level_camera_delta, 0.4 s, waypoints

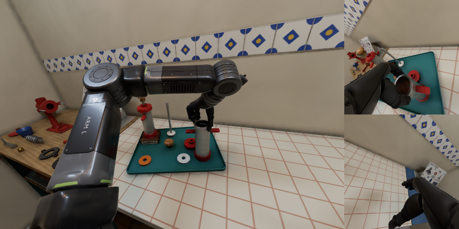R 481 162 63, 0 100 0, 72 0 69, 96, tips 15 -12 123, 21 106 124, 4 106 125, -13 107 122, -28 104 102. L 89 276 431, 0 100 0, 50 0 -87, 56, tips 15 -10 124, 24 -81 125, 6 -81 125, -10 -40 60, -21 -39 54. Head 47 21. Camera 1302, -5 45 89, 99 11 0

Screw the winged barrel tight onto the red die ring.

R500500501500500500500 L500508500500587500485t503458489i497523496m500522494r500499497l500499498
